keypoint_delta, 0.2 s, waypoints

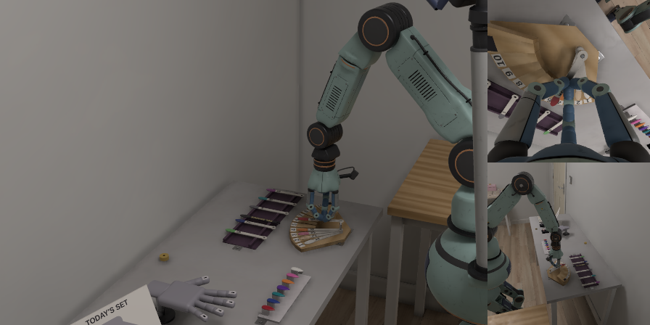R 202 910 1694, 1 100 -1, -25 -1 -97, 0, tips 0 -8 147, 6 7 146, -7 4 145. Base. Camera 1753, -1 40 92, 100 3 0

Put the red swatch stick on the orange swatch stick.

R500502500t500508496i494492495m505497497 B500500500
